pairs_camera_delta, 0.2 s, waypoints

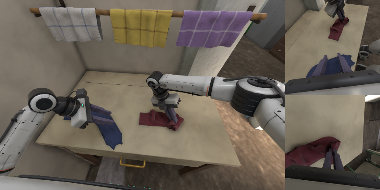R 168 133 576, 44 76 47, 75 -2 -66, 8. L -159 109 515, 52 37 77, 41 69 -60, 44. Base. Head 6 49. Camera 1338, 0 -66 -75

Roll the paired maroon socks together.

R: position x=-5 y=+3 z=+8 rotation rx=-1.4 ry=+1.0 rz=-3.8 grip=-1 | L: position x=+0 y=+0 z=+0 rotation rx=+0.0 ry=+0.1 rz=+0.0 | base forward=+0 left=+0 turn_left=+0.0
